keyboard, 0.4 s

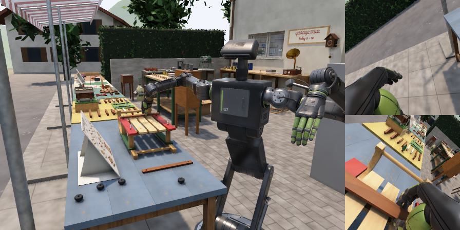R -198 420 1653, -4 100 3, -36 -4 93, 22, tips 15 27 124, 25 64 126, 6 64 125, -10 43 56, -22 41 51. L 445 280 776, 0 100 0, 70 0 72, 96, tips 15 12 123, 21 -106 124, 4 -106 125, -13 -107 122, -28 -104 102. Base. Camera 592, 0 25 97, 100 0 0

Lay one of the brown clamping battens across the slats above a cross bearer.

R> f9 x15
